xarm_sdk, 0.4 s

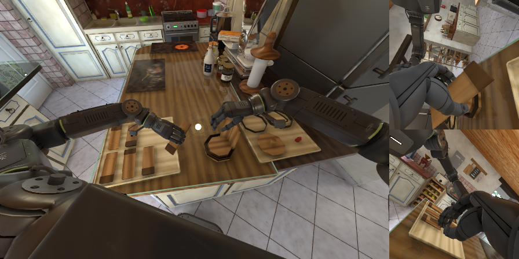R 411 31 269, -24 43 -87, -32 81 49, 24, tips 13 21 105, 20 58 106, 6 57 105, -8 34 55, -18 33 50. L 399 193 148, 35 -45 -82, 44 85 -27, 49, tips 13 -8 105, 18 -69 105, 3 -70 105, -11 -71 102, -23 -66 92. Base. Head 18 52. Camera 125 24 612, 58 19 -79, 31 -95 0
right.set_servo_cartesian([410.8, 30.9, 268.5, 150.9, -3.1, -156.6])
right.set_gripper_position(254)
right.move_thumb(12.6, 20.7, 104.5)
right.move_index(20.3, 57.5, 105.7)
right.move_middle(5.7, 57.4, 105.3)
right.move_ring(-8.0, 34.0, 55.3)
right.move_little(-17.7, 32.5, 49.8)
left.set_servo_cartesian([398.8, 192.6, 148.3, -161.5, 30.1, 162.0])
left.set_gripper_position(519)
left.move_thumb(13.2, -7.8, 104.7)
left.move_index(18.0, -69.4, 104.9)
left.move_middle(3.1, -69.8, 105.2)
left.move_ring(-10.7, -71.0, 102.2)
left.move_little(-23.0, -66.1, 91.6)
base.move(0.0, 0.0, 0.0)
head.move(17.9, 52.1)

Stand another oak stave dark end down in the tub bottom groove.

right.set_servo_cartesian([381.4, 55.0, 265.9, 142.1, -9.5, -152.8])
right.move_thumb(13.0, 20.6, 104.5)
right.move_ring(-8.1, 33.6, 54.9)
right.move_little(-17.5, 32.1, 49.7)
left.set_servo_cartesian([359.7, 144.9, 168.5, -160.5, 42.4, 145.1])
left.set_gripper_position(366)
left.move_thumb(13.2, -20.4, 103.6)
left.move_index(17.9, -62.7, 104.4)
left.move_middle(3.2, -65.5, 104.1)
left.move_ring(-10.6, -69.8, 102.1)
left.move_little(-22.9, -66.8, 91.6)
base.move(0.0, 0.1, 0.0)
head.move(17.8, 52.0)
